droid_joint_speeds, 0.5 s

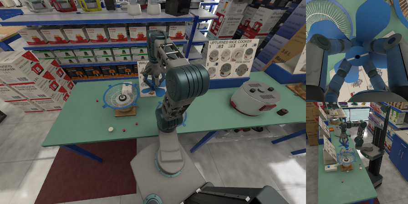R joints 25 -16 -18 111 5 87 0, 447 -119 1113, 0 -1 -100, 97 -26 0, 35, tips 0 -26 157, 28 0 157, 0 28 157, -26 0 157. Torso joints 584. Base. Head -28 51. Camera 7 127 1550, 56 -30 -78, -47 -88 0

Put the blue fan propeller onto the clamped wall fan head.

[-0.48, -0.06, 0.34, -0.51, -0.16, 0.16, 0.37, 0.87, 0.000, 0.000, 0.000, 0.000, 0.000, 0.000, 0.000, 0.000, 0.000, 0.000, 0.000, 0.000, -0.002, 0.000, 0.000, 0.000, 0.00, 0.00]
